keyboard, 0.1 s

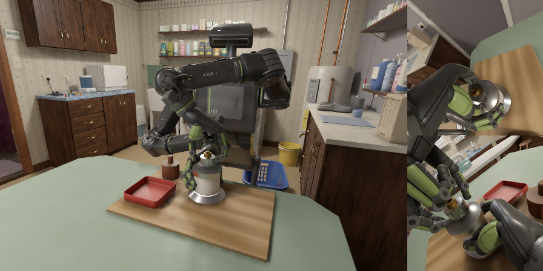R 16 303 539, 32 42 -85, -94 0 -35, 63, tips 15 9 124, 24 86 125, 7 87 125, -10 43 56, -22 41 51. L 17 227 539, 1 100 -1, -100 1 -1, 52, tips 15 -13 124, 24 -80 126, 6 -80 126, -10 -40 66, -21 -39 60. Base. Camera 355, 1 29 96, 100 -2 0

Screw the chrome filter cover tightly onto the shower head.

R> x15 L> x1
